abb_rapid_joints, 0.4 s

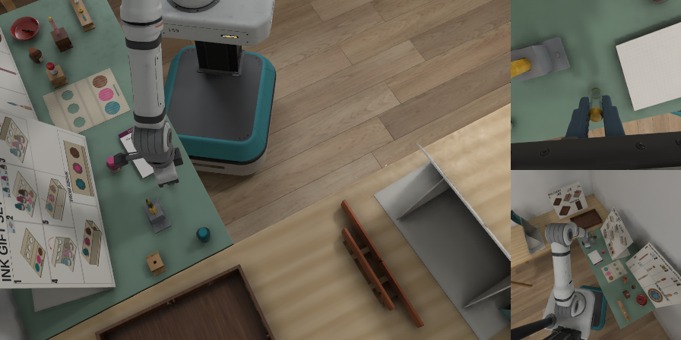R joints -2 42 106 0 32 -113, 586 21 48, 0 0 -100, -91 -42 0, 16. Torso joints 502. Base. Camera 1018 297 1206, -38 -5 -92, -13 99 0
MoveAbsJ [-2.3,41.9,105.8,-0.2,32.1,-112.6], vmax, fine, tool0;
g_MoveTo 15.8;
Set_torso [501.8];
Set_base [0.0,0.0,0.0];

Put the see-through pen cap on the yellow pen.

MoveAbsJ [-2.0,35.6,102.6,-0.3,42.0,-132.0], vmax, fine, tool0;
g_MoveTo 0.1;
Set_base [0.1,0.0,0.0];
